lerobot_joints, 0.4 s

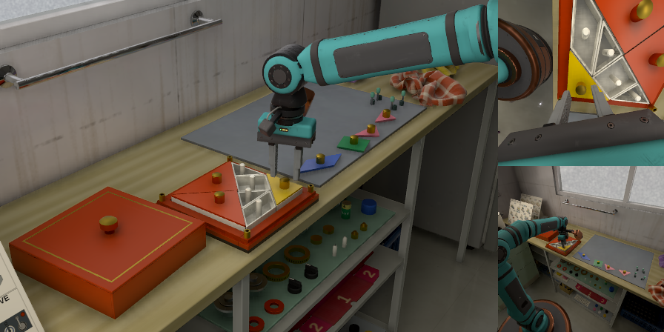R joints -9 -4 113 0 71 81, 591 83 879, 0 0 -100, 95 30 0, 38. Base. Camera -25 1103 1507, 51 -73 -46, -82 -57 1
{"j1.pos": -8.8, "j2.pos": -4.4, "j3.pos": 112.9, "j4.pos": 0.1, "j5.pos": 71.3, "j6.pos": 81.2, "grip.pos": 35, "forward.pos": 0.0, "left.pos": 0.0, "turn_left.pos": 0.0}

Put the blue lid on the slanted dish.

{"j1.pos": -1.3, "j2.pos": -4.6, "j3.pos": 111.7, "j4.pos": 0.1, "j5.pos": 72.8, "j6.pos": 73.2, "grip.pos": 35, "forward.pos": -0.1, "left.pos": 0.2, "turn_left.pos": 0.0}
